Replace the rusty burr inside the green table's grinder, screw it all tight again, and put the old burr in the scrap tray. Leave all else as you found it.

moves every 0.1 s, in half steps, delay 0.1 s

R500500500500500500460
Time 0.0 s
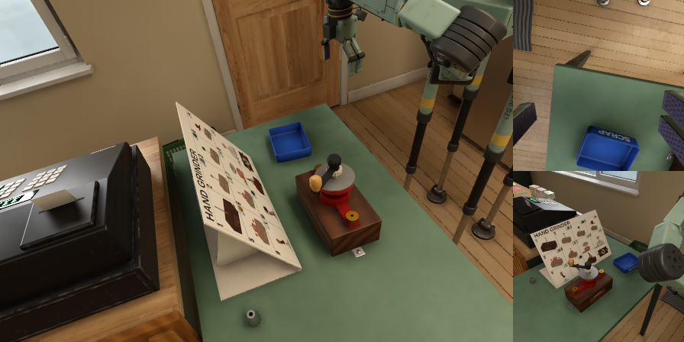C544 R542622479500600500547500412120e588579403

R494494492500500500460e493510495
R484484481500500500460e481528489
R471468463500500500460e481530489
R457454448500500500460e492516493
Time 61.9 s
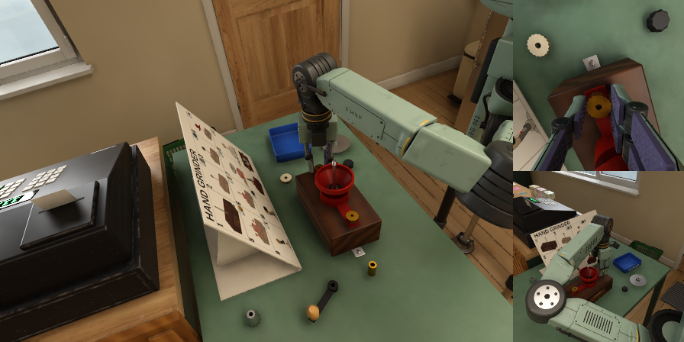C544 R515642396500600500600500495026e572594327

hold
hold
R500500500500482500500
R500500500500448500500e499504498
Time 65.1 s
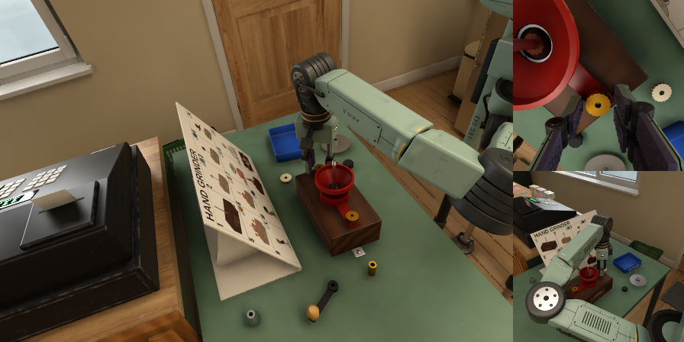C544 R515642396501600500414500551034e570597326

R500500500500626500500e490520498
R499500498500622500500
R500500500500622500500e500500500
R500502500500624500500e498502501
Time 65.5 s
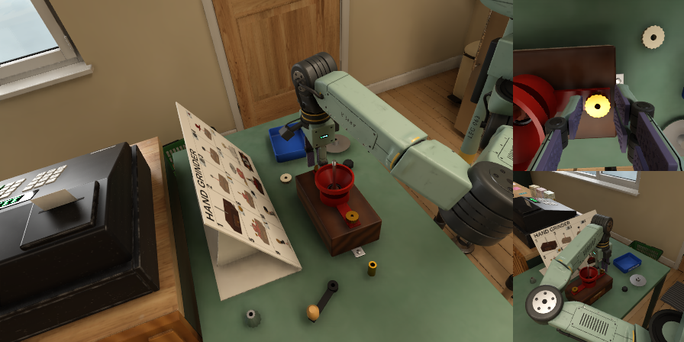C544 R515642396500600500486500599034e567603326

R500500500498624501500e501494502
R500500500500626500500e502498499
R500500500500624500500e502498499
R500500500500626500500e500500500
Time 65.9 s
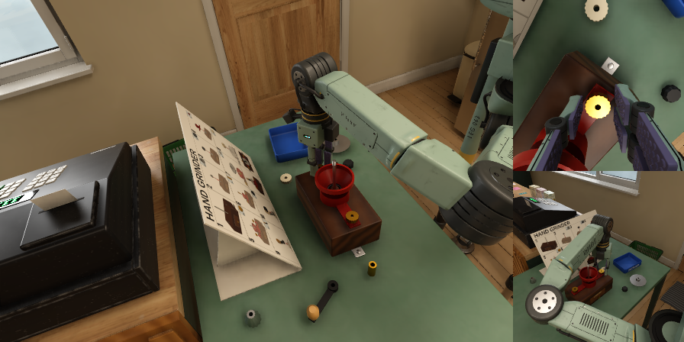C544 R515642396500600500569500573034e568602326

R501500502500624500500e500500500
R500500500500624500500e500502500
R500500500500624500500e500500500
R500500500500626500500e503494501
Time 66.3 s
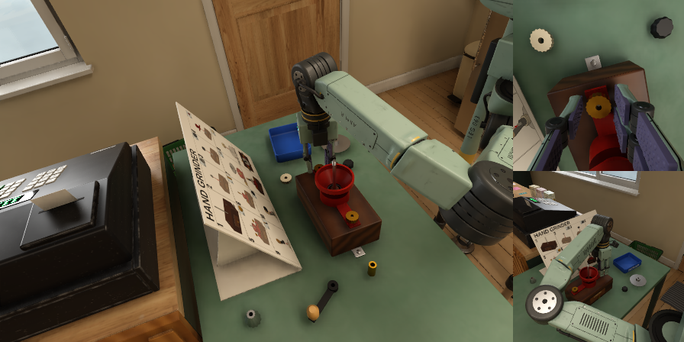C544 R515642396500600500600500492034e567602326

R500500500500624500500e499504498
R500500500500624500500e500500500
R498500501500624500500e497504499
R500500500500624500500e500498500
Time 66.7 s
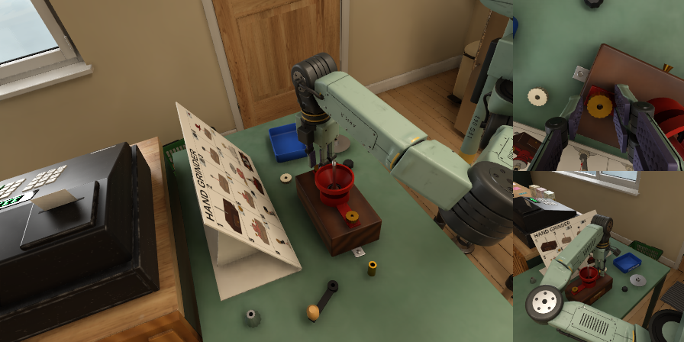C544 R515642396500600500556500417034e567602326

R500500500500624500500e499504498
R502500499500624500500e504494500
R502500499500616500500e500502500
R501500497500574500500
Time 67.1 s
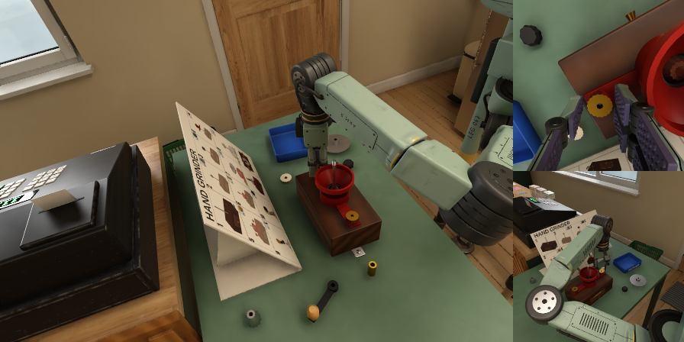C544 R515642396500600500471500404034e567602326

R500500500500528500500
hold
hold
R500500500500500500466
